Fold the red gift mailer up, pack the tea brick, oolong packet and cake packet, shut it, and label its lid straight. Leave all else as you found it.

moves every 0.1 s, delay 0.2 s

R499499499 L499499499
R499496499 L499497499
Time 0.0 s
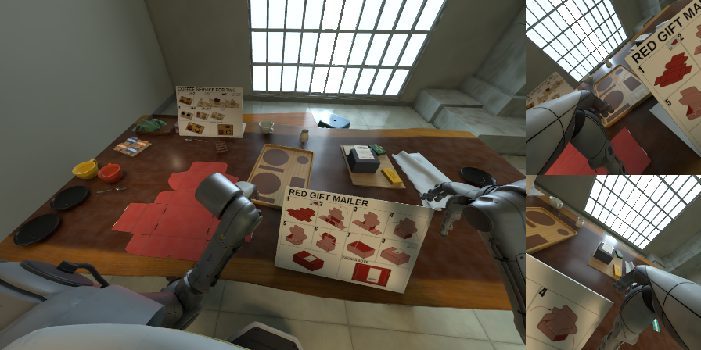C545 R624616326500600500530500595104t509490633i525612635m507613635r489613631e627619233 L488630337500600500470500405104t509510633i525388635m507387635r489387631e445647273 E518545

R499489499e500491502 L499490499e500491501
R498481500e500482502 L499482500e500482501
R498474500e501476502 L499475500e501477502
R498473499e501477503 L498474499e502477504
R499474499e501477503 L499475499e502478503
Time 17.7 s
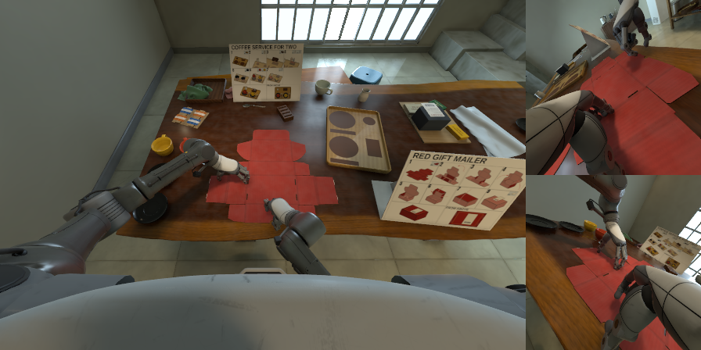C558 R507679315477597505460486591027t515521622i517580623m507547580r489544571e575642217 L466685361501600501400501500104t509510632i525390635m506384635r489387631e396615291 E500557

L512492498t500499501
L528491498t500503500i501497500m500505500
L541494498t499504500i501493499m499491501
L545497498i501493498m499486500
L535502499m498482499
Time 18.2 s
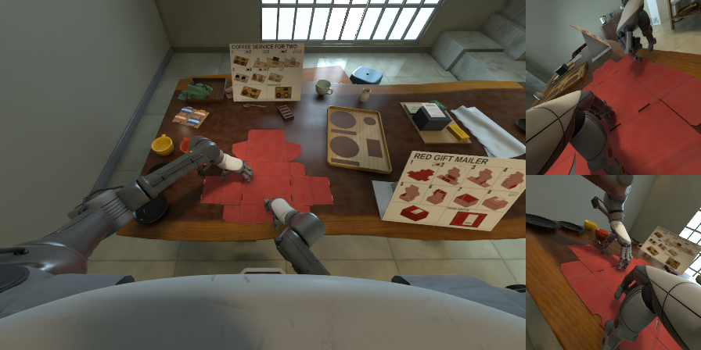C558 R507679315477597505460486591027t515521622i517580623m507547580r489544571e575642216 L474682359500600500400500499092t509508633i524393636m509408636r489387631e399615292 E500557

L520508499
L508511499m499493499
L503512499
L497512498m499496501
L491510498i501494498
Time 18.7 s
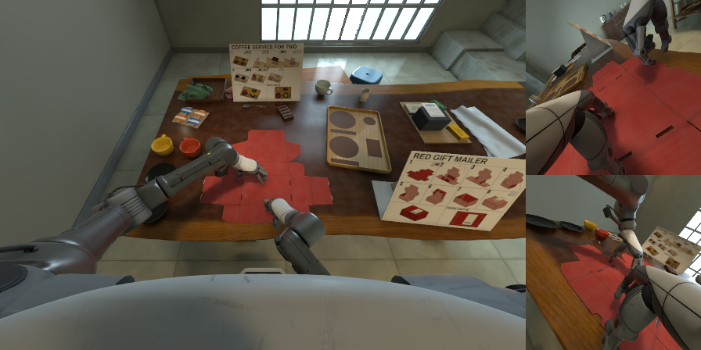C558 R507679315477597505460486591027t515521622i517580623m507547580r489544571e575642216 L486684360500600500400500500102t509510633i524393636m507390635r489387631e408618295 E500557

L484510499i501493498m499495502
L477510499i501493498
L470510499
L466509498t500503499m499508502
L466509498m499512503
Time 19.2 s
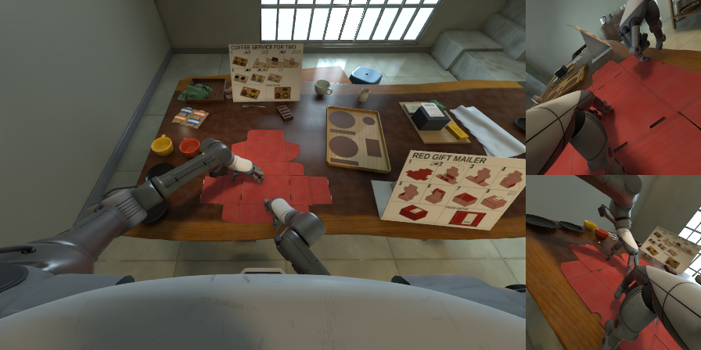C557 R507679315477597505460486591027t515521622i517580623m507547580r489544571e574642217 L480685360501600501400501500104t509508633i525386634m507377634r489387631e405618294 E500557

L469509498t500503499i500501500m500515503
L475509499m500516503
L481509498i500501500m500517503
L487509498m500517503
Lt500502499m500517503
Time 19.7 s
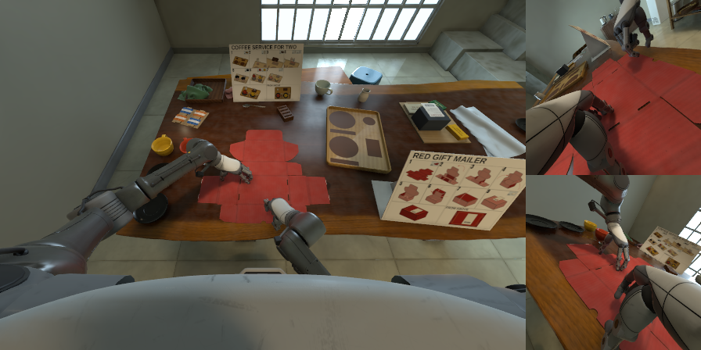C557 R507679315477597505460486591027t515521622i517580623m507547580r489544571e575642217 L468685361502600501400502500104t509509633i525388635m506381634r489387631e398616292 E500557

Lt500501499m500517503
L494509497t500500499m500518504
Lt500499501i500498499m500504501
Lt500498502i499498500m500507500r500501500
Li497498499m499532497r499519501
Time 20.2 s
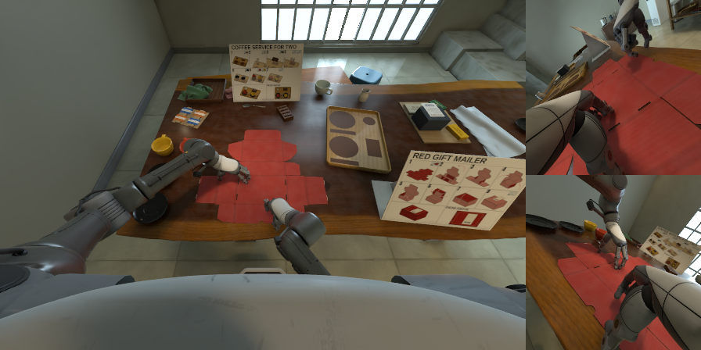C557 R507679315477597505460486591027t515521622i517580623m507547580r489544571e575642217 L467685361502600501400502500104t509510632i525390635m506382634r489387631e397615291 E500557

Lt500501500m499560478r499551488
Li494500499m500568454r500566456
Lm502540454r501548446
L496508498m502513470r502519458
Lt500503499i495502501
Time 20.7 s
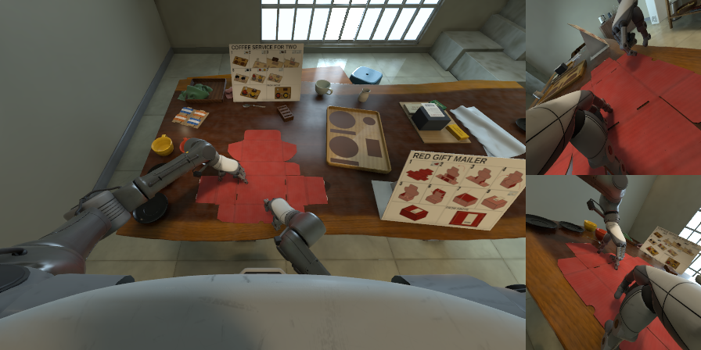C557 R507679315477597505460486591027t515521622i517580623m507547580r489544571e575642217 L466685360500600501400500500075t509508634i522386634m506447600r488450604e397615292 E500557

Li496503501m500501495r501501493
Lt500504499i496504501r500499495
Lt499504499i495504501
Lt499505499i495505501
hold
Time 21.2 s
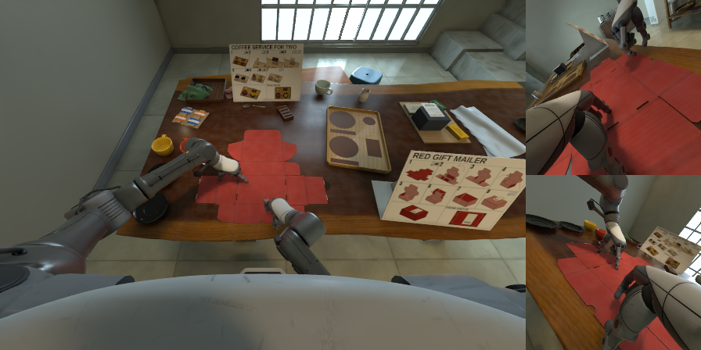C557 R507679315477597505460486591027t515521622i517580623m507547580r489544571e575642217 L466685360500600500400500501073t509508634i519386634m507453580r489457573e397615292 E500557

hold
R499507497 Lt499505499i497505501
R498515495500501500500
R499517496e502499497 Li498506501
R500514499e506500502 Lt499505498i498507501
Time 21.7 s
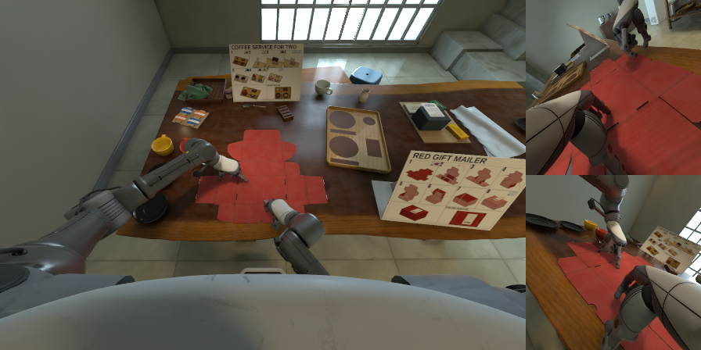C557 R507680315477597505460486591027t515521622i517580623m507547580r489544571e575642216 L466685360500600500400500501073t509509633i516387634m507453580r489456572e397615292 E500557

R500512500e504500502 Li499508502
R500509501 Li499510503
R500504505e503501507 Li500511503
R500502509e506502513 Li500513503
R500501513t500500501e505502516 Lt500502499i501514503
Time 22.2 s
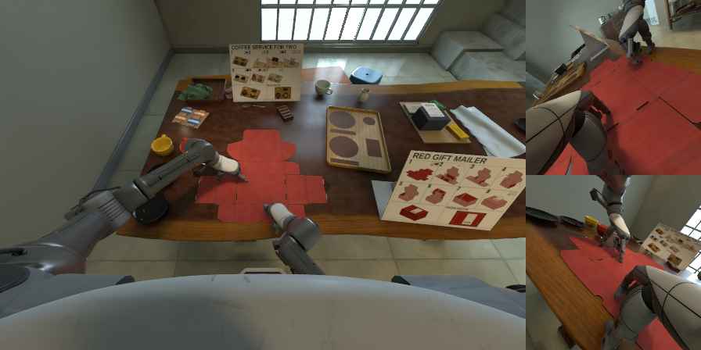C557 R507687314477597505461486591027t515521621i517580623m507547580r489544571e575642216 L466685360501600500400501500075t509512632i515388634m507453580r489456572e397615292 E500557

R500501514 Lt500501500i501514504
R500501509
R501500504 Lt500499500i502513503
R501496502t500503501 Lt500498500
R501491502t501504501 Lt501497500
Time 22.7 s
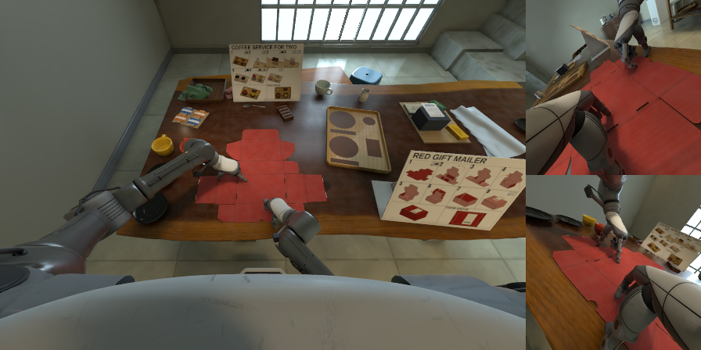C557 R507687319477597504461487591029t514519622i517580623m507547580r489544571e577643222 L466685361502600500400502500075t508513632i514390635m507453580r489456572e397615291 E500557

R500483502 Lt501496501i503512503
R500479503499500499500t501505500 Lt501494502
R499480507493498497500t501505500 Lt501492502i503513503
R499484510487497494500t501505499 Lt501491502i503513503
R499486512484496493500t501506498 Lt501493502i504513504
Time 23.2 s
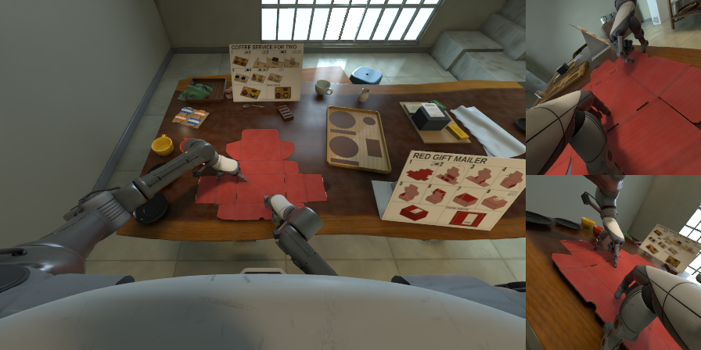C557 R507681320478598503461489591028t514519624i517580623m507547580r489544571e578643224 L466685361501600500400501499076t508513632i515389634m507453580r489456572e397615291 E500557

R498488513484496492500t501507498 Lt501494501
R498491511484496492500
R498493508486497494500t501507498 Li504512503
R499494502497499499500
R500494496509502504500t501507497 Li504511503
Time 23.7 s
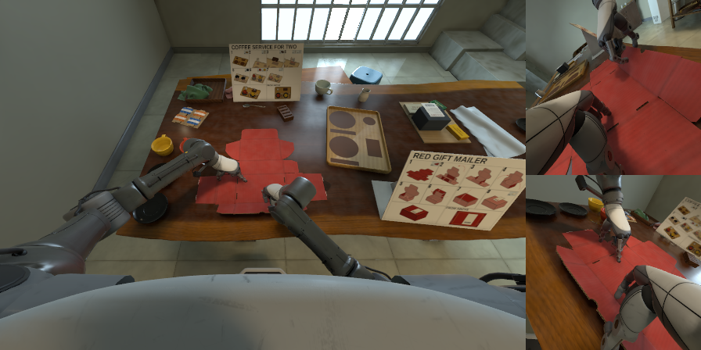C558 R507676324491596475456519588028t515520623i517580623m507547580r489544571e576643246 L466685361501600501400501499073t509511632i516390635m507453580r489456572e396615291 E500557

R501495489515503506500 Lt501495501i504509502
R501497485517503507500
R502500483517504508500t500501500 Li503508502
R502502482517504508500t499496501 Li503507502
R502503483517504508500 Lt501496501i503506502
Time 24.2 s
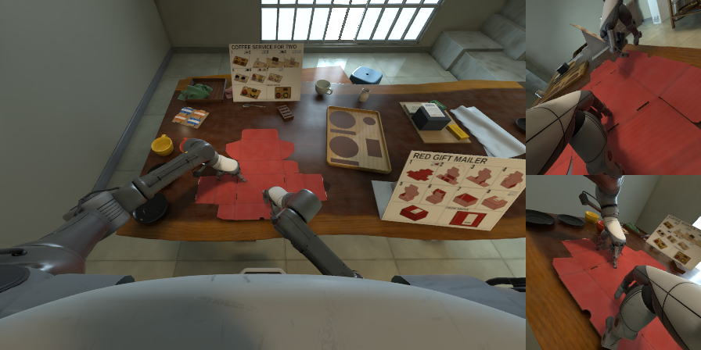C558 R507674321482598494459498591021t516526620i517580623m507547580r489544571e578643236 L466685361501600501400501499072t509510632i517392635m507453580r489456572e396615291 E500557

R501505486516503507500t499496501 Li503505502
R501514491510502504500 Li503505502
R500522495504501502500 Li503505502
R500525498 Li503505502
R501522499 Li503505502
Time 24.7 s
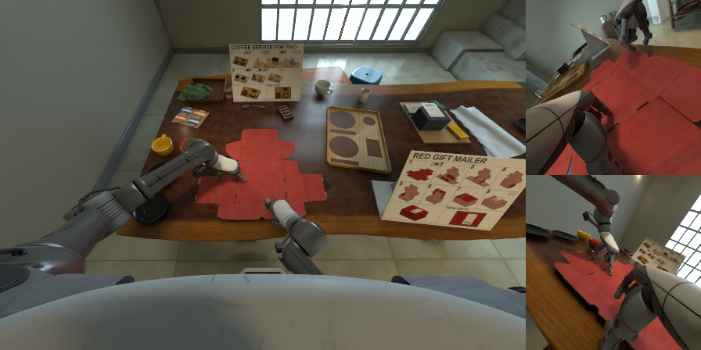C557 R507678316472594519465472589026t515522622i517580623m507547580r489544571e577640211 L466685361501600501400501499072t509510632i517390635m507453580r489456572e397615291 E500557

R501513502 Li503504502
R500505507
R500500511 Li502504501
R500498512
R500492511 Li502503501
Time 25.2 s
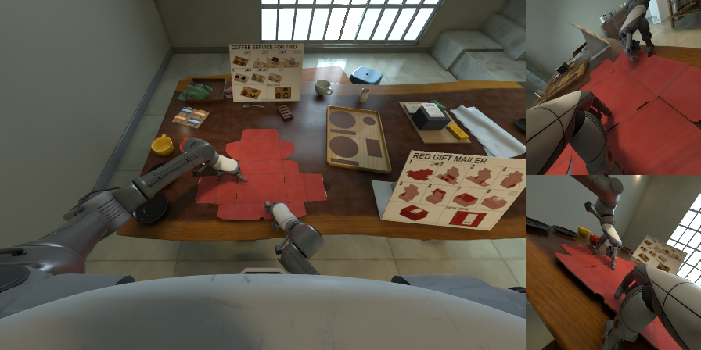C558 R507685317471594519465471589026t515521622i517580623m507547580r489544571e576641211 L466685361501600501400501499072t509509632i517390635m507453580r489456572e397615291 E500557

R500485510
R501479510 Li503501501
R500475513
R500476517
R501478520 Li503501501
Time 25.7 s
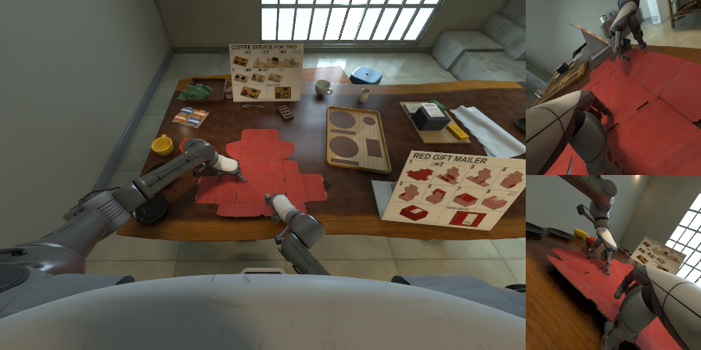C558 R507679323471594519465471589028t515520622i517580623m507547580r489544571e577642217 L466685361501600501400501499072t509510632i516390635m507453580r489456572e397615291 E500557

R501482524t501503499
R501487527500500498500t501504499e504502534
R500492528499499496500t501505499 Li503502501
R500497528500499494500
R500502526504500495500t501505500
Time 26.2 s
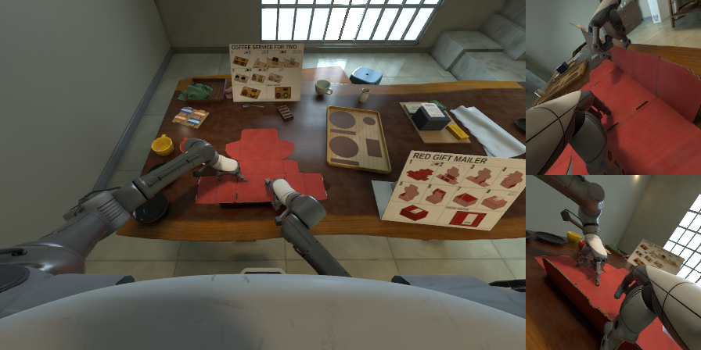C558 R507670334472594519465472589029t514518622i517580623m507547580r489544571e578643230 L466685361500600501400500499072t509509633i516388634m507453580r489456572e397615291 E500557

R501506524509501497500t501505500
R501509521511501499500e497501504
R501511517509501500500e502500506
R501511513508501501500e499500502
R501509510507500501500e494501497
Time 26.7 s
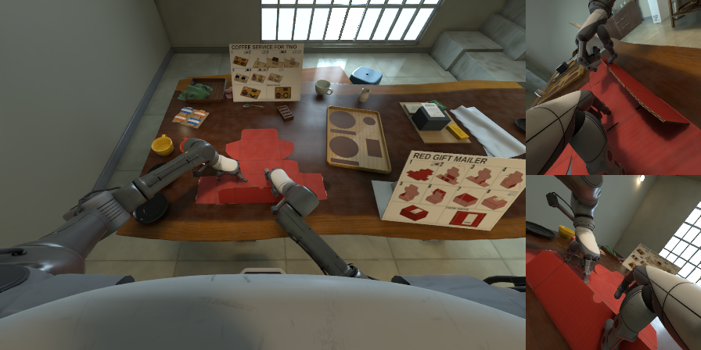C558 R507672348479593529464465586025t515522622i517580623m507547580r489544571e576644240 L466685361500600501400500499072t509509633i516388634m507453580r489456572e397615291 E500557

R500505505t500501500e494501497
R500502500502500500500t500501501e497501498 Li503502501
R500496492499500497500t500501501
R499490482497500494500t500500501
R498489475497500493500t500499501
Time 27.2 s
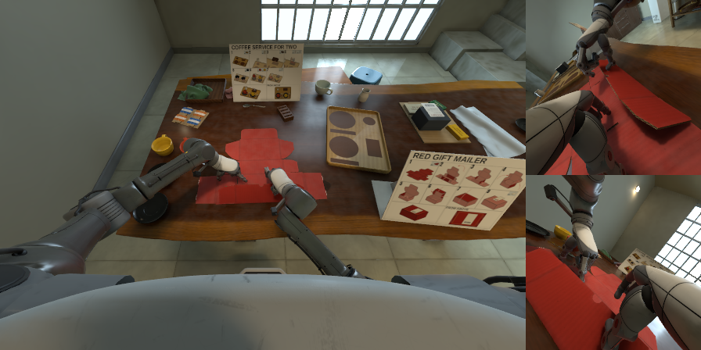C557 R507674351479591536464458584024t515523621i517580623m507547580r489544571e575644240 L466685361500600501400500499072t509509633i516388634m507453580r489456572e397615291 E500557

R498491472497500493500t500498501
R498495471497500493500
R498500471497500493500t500499500
R498505472497500494500t500499500
R499508474497500495500
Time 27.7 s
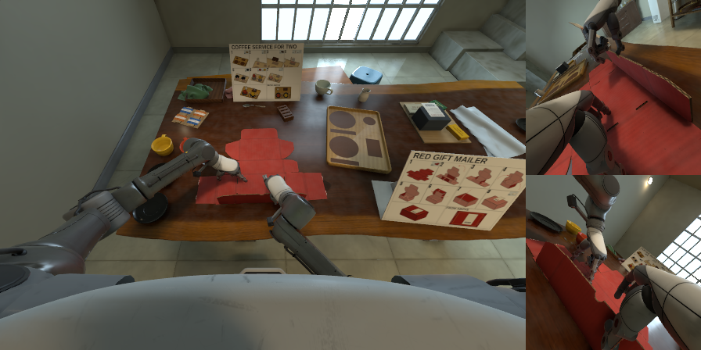C558 R507670337491594532460468585026t515522623i517580623m507547580r489544571e575644233 L466685361500600501400500499072t509509633i516388634m507453580r489456572e396615291 E500557

R500507483
hold
hold
Li504502501
hold
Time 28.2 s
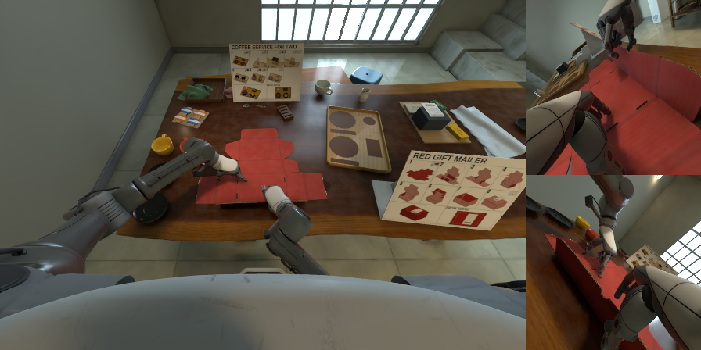C558 R507673329496596529458472586027t515521623i517580623m507547580r489544571e574644226 L466685361500600501400500499072t509509633i516388634m507453580r489456572e397615291 E500557

hold
R517501503497499507500
R534502505494499514500e547491507
R541503506492498517500e557486509
R539504506492498518500e555482508
R537504505492500518500e551480507 Li503503501
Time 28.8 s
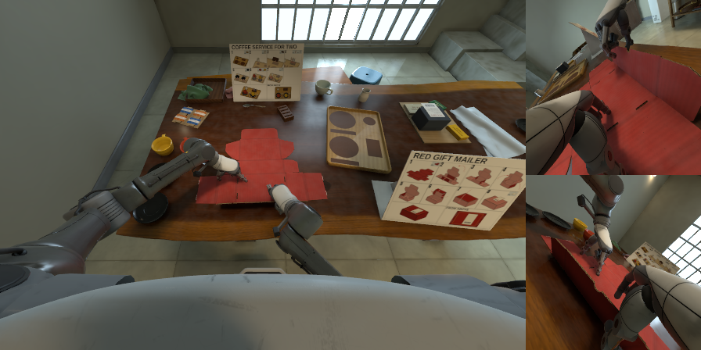C558 R514673330487596524460472587027t515521623i517580623m507547580r489544571e584642227 L466685361500600501400500499072t509508633i517387634m507453580r489456572e397615291 E500557

R535505503492501517500
R532508502492501517500
R529511502492501516500
R521517502495501511500
R513520503498500505500
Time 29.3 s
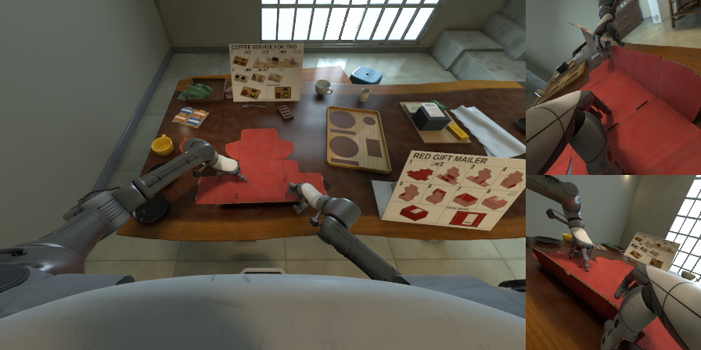C558 R529676331459591512467473590027t515521623i517580623m507547580r489544571e609631231 L466685361500600501400500499073t509509633i516387634m507453580r489456572e396615291 E500557

R507512508499497501500
R504501514499493499500 Li503503501
R502494518499490498500 Li503504502
R501493520499488497500 Li503505502
R496491520499485496500 Li503507502
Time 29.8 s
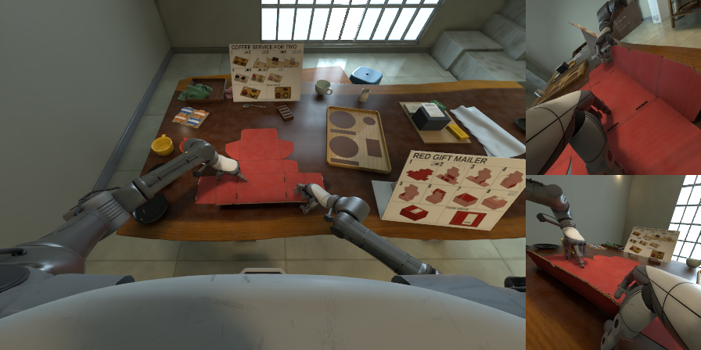C558 R537682335447585504466475591027t515521623i517580623m507547580r489544571e620624241 L466685361500600501400500499073t509509633i516387634m507453580r489456572e396615291 E500557

R491490519499482496500 Li503507502
R488491517498481496500t500501499
R486492514498481496500 Li503509503
R486494511498482496500t501502499e489441579 Li503510503
R488495509498482495500e482454563 Li503511503
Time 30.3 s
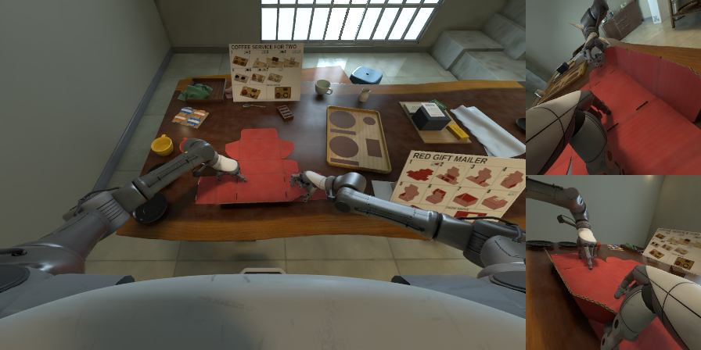C558 R534679344454588488441480578028t515520623i517580623m507547580r489544571e629604275 L465685360501600501400501499073t509509632i516388634m507453580r489456572e396615291 E500557

R485494506498482495500t501503499e478478542 Li503511503
R480494502498480496500e477499526 Li503512503
R479495500498479496500
R479496500498479496500t500502500 Li503513503
R478498498498480496500
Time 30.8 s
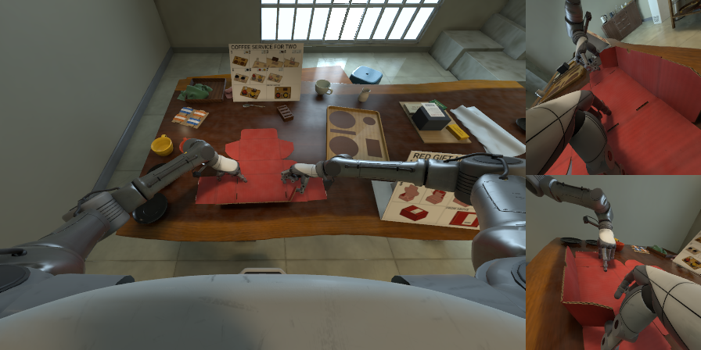C558 R528677348466590473418486556027t515521621i517580623m507547580r489544571e622587301 L466685360501600500400501499073t509510632i516389635m507453580r489456572e396615290 E500557

R478498496499480496500t500502501
R478499493499480495500
R478500491498481495500
R478501487498482496500t500501500
R479502484499483496500e470501516
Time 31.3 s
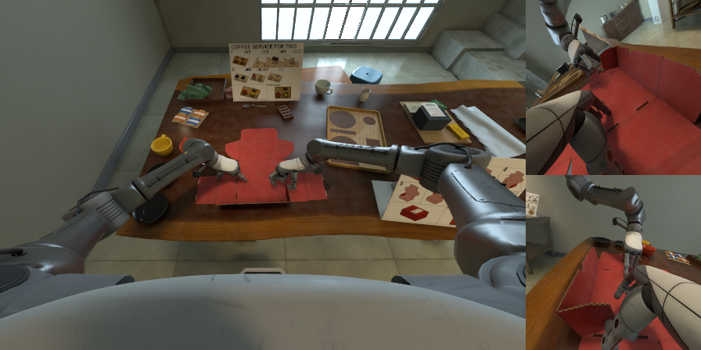C558 R520676347483591463404493527026t515522622i517580623m507547580r489544571e608590311 L466685360501600500400501499073t509510632i517389635m507453580r489456572e396615290 E500557

R482503483499487497500e476500512
R485503484499491498500t500500499
R489504485
R491504487
R493505488
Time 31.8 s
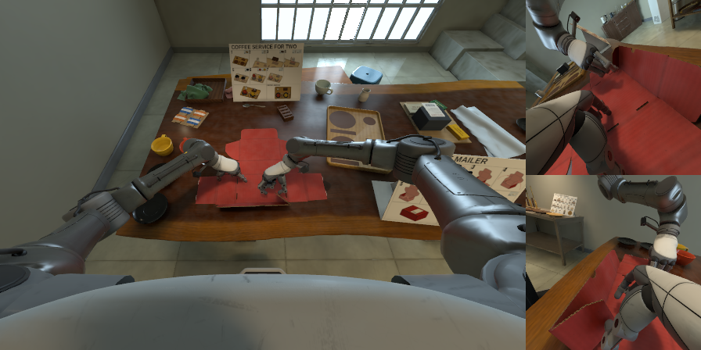C558 R510678338501591458400500497026t515522622i517580623m507547580r489544571e595591317 L466685360501600500400501499073t509510632i517389635m507453580r489456572e396615290 E500557

R495505490t500500501
R497503493
hold
R503497504
R506493510t500501500
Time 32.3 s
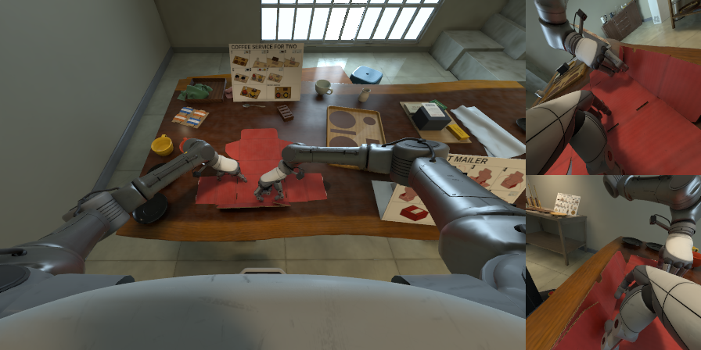C558 R507680333502591458400500496027t515521622i517580623m507547580r489544571e594593317 L466685360501600501400501499073t509510632i516389635m507453580r489456572e396615290 E500557

R510491514500501500500
R513492515500502501500
R517493515500503501500
R520494513500505501500
R522496508501508501500e519494493
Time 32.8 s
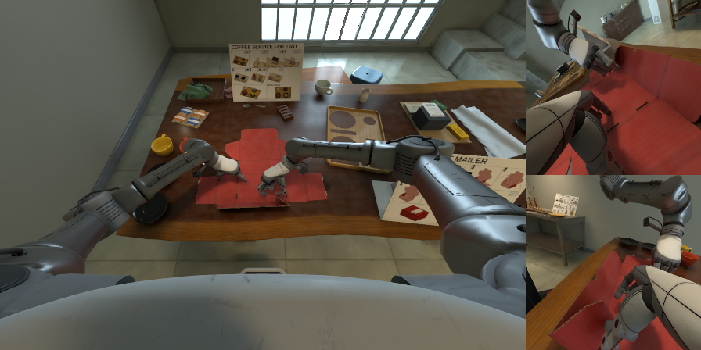C558 R511677339500591458400499498026t515521622i517580623m507547580r489544571e596591317 L466685360501600500400501499073t509510632i517389635m507453580r489456572e396615290 E500557

R525498505501510502500e524494490
R522499505502509501500e521496490
R515500508504507500500
R508502518507504499500
R505504528510501497500t500499500
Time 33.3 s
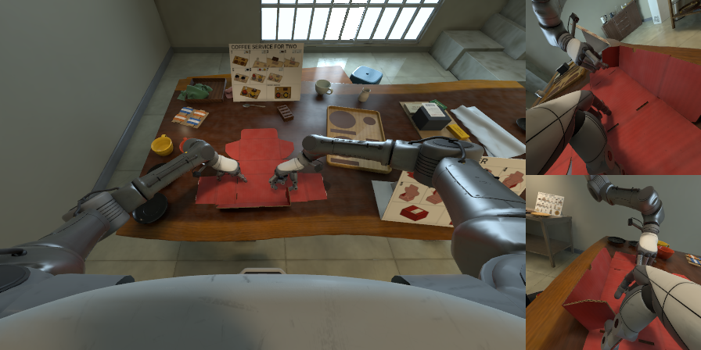C558 R522676344493591460401497512026t515522622i517580623m507547580r489544571e607588313 L466685360501600501400501499073t509510632i516389635m507453580r489456572e396615290 E500557

R505504534512501497500
R509505537513503499500
R517504537514506501500e502501498 Li502513503
R524504536514508502500e508501493
R527505534513509503500e508506491
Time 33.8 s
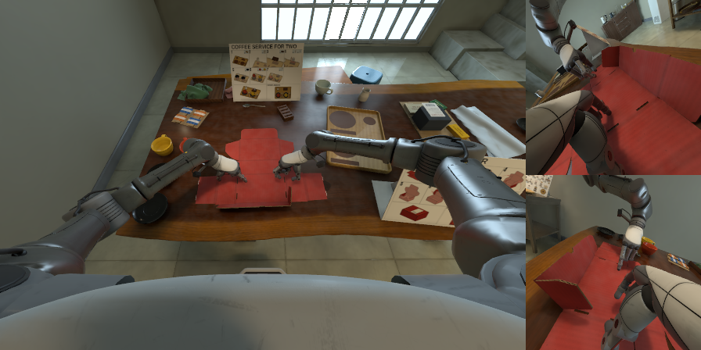C558 R526678359493597477401497516027t515521622i517580623m507547580r489544571e607588313 L466685360501600500400501499073t509510632i517389635m507453580r489456572e396615290 E500557

R526507533512508504500e504511491
R521509532508507503500
R515512528503505502500
R508509518
R502504506500501500500
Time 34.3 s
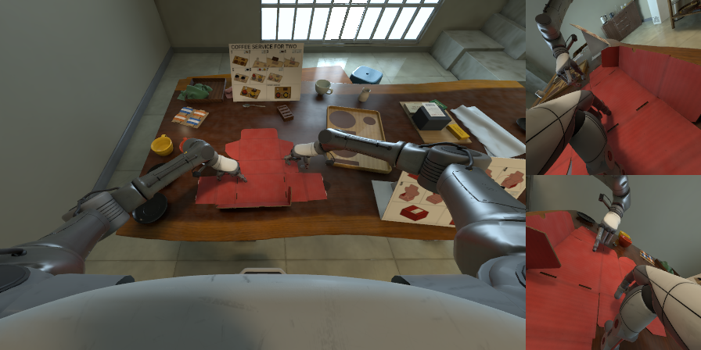C558 R538681379486599499405487529027t515521622i517580623m507547580r489544571e608591310 L466685360501600501400501499073t509510632i516389635m507453580r489456572e396615290 E500557

hold
Li503513503
hold
hold
hold
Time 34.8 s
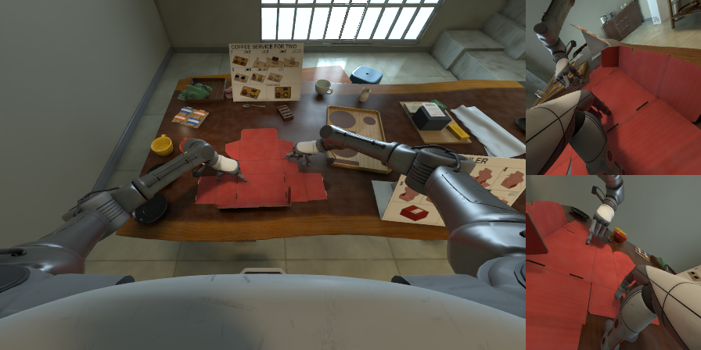C558 R541684384485599499406486531027t515521622i517580623m507547580r489544571e604594310 L466685360501600501400501499073t509510632i516389635m507453580r489456572e396615290 E500557

R498499499
hold
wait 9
R499504499
R499509499
R499509499
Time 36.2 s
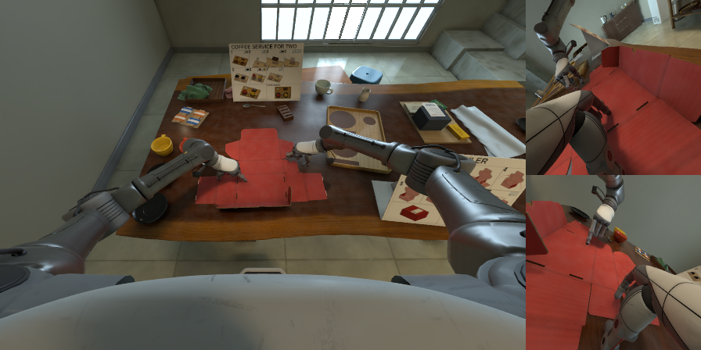C558 R540684383485599499406486531027t515521622i517580623m507547580r489544571e604594310 L466685360501600500400501499073t509510632i516389635m507453580r489456572e396615290 E500557

R498506500
R493502500
R489502499
R485501498
R486501498t500501501
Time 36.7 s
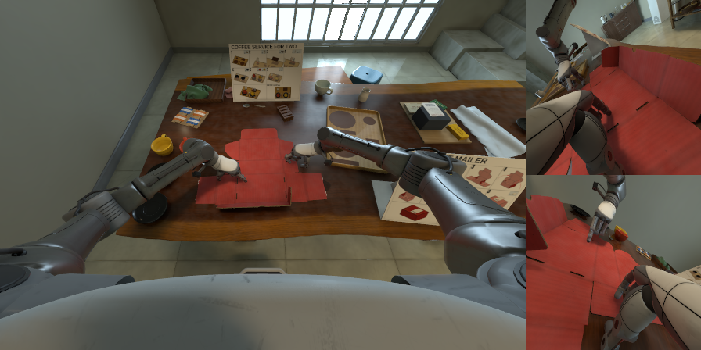C558 R539687384485599499406486531027t515520622i517580623m507547580r489544571e602596311 L466685360501600501400501499073t509510632i516390635m507453580r489456572e396615290 E500557

R490500499
R493500498t501504501
R495496498t501507500
R496491498t501509500
R495485498500500499500t502510499e505488505
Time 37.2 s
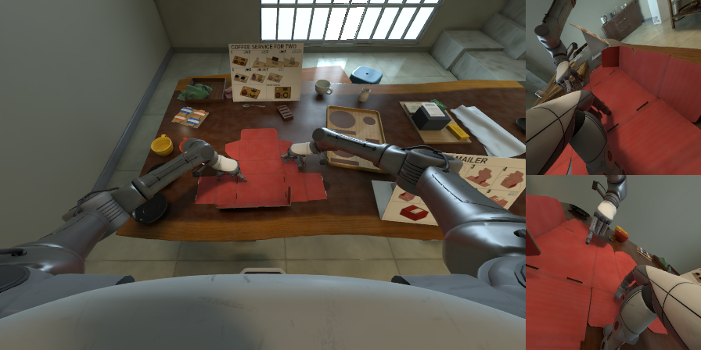C558 R535686384486599499406487531032t514515623i517580623m507547580r489544571e600596312 L466685360501600500400501499073t509510632i516390635m507453580r489456572e396615290 E500557

R493482498499500497500t502511499e504482509
R490483499497500492500t502512498
R488488499495499487500t502513498
R486491499495499485500
R485493499495499484500t502513497
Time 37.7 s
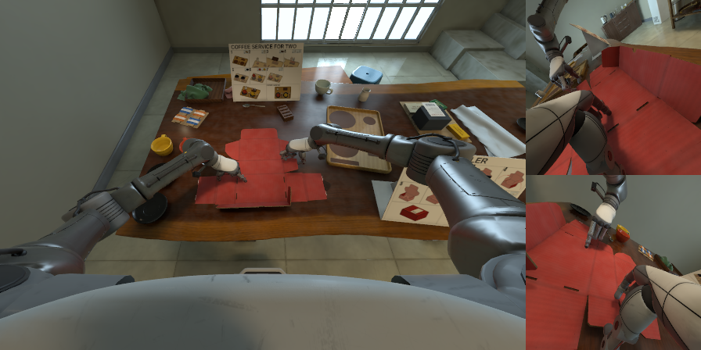C558 R533680383495600497405496530030t514517623i517580623m507547580r489544571e602589315 L465685360501600500400501499073t509511632i516390635m507453580r489456572e395615290 E500557

R487496499495500484500
R490498499496500487500t503514497
R497499499499500498500
R504499499503500510500t502514498
R512500499505501516500e526511483
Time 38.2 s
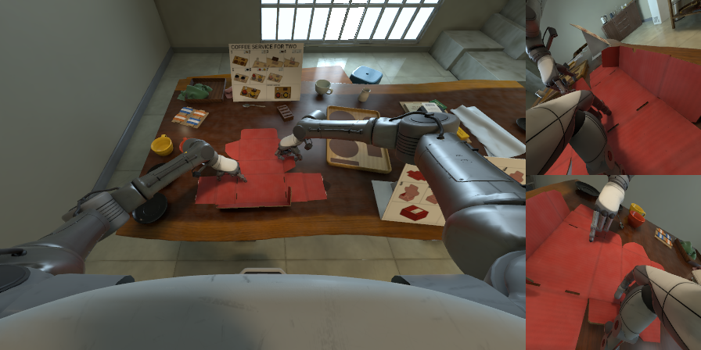C558 R530677383520597488407522528029t515519622i517580623m507547580r489544571e593579324 L466685360501600500400501499073t509510632i517390635m507453580r489456572e396615290 E500557

R517501499506501518500t502511499e527515480
R517502500506501518500t501507500
R516503500505501517500t500499501
R512508499504501512500t498491502
R506515499503501507500t498490501
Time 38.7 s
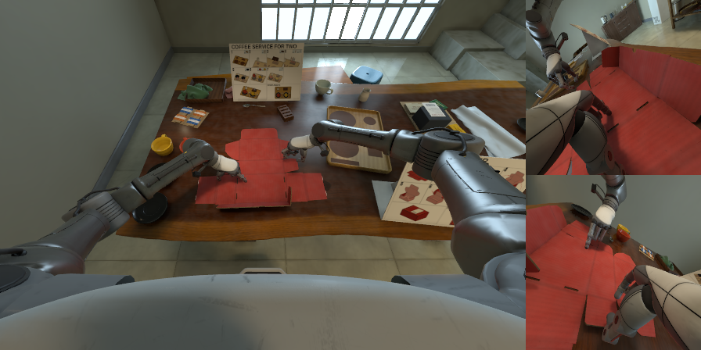C558 R537677383491600497405493530015t517532621i517580623m507547580r489544571e604585316 L466685360501600500400501499073t509510632i517390635m507453580r489456572e396615290 E500557

R501520499
R499521499500500501500t499496500
R496513499
R493504500
R489500499 Li502512503
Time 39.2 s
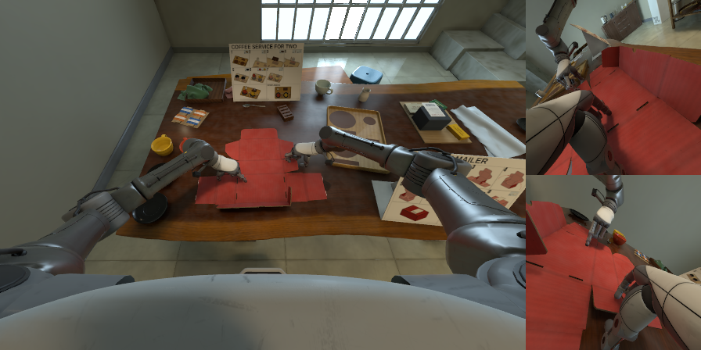C558 R539686383482598500406482530026t515522622i517580623m507547580r489544571e604596310 L466685360501600500400501499073t509510632i517390635m507453580r489456572e396615290 E500557

R487498499
R487490499e498493506
R488482499e503487507
R487477499e505485507
R483477499e502486507
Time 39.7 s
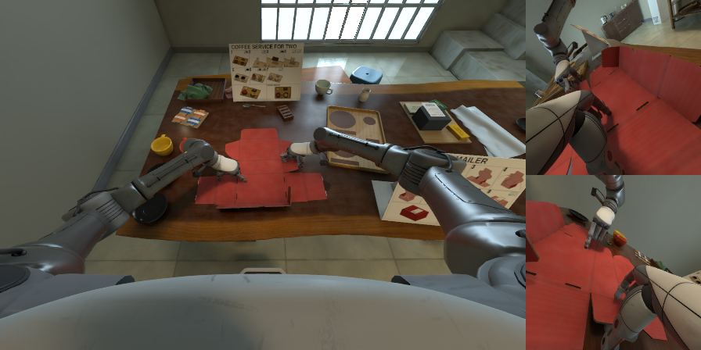C558 R533684383482598501406483530027t515521622i517580623m507547580r489544571e602596311 L466685360501600500400501499073t509510632i517390635m507453580r489456572e396615290 E500557

R479480499e498487508
R475483499501500501500t500501500e494491509
R473489498503500504500e494499504
R472494497506500506500t500502500e495508498
R474500496507501509500e494519492
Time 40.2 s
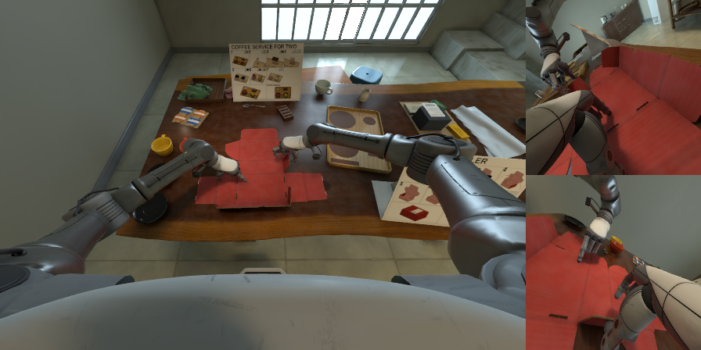C558 R522674383481598502407481530028t515520622i517580623m507547580r489544571e603588315 L466685360501600500400501499073t509510632i517390635m507453580r489456572e396615290 E500557

R476504497506501511500e490527488
R480509498505500511500e486533485
R483511498504500511500
R487513497503500510500t500502499
R490513498502500508500
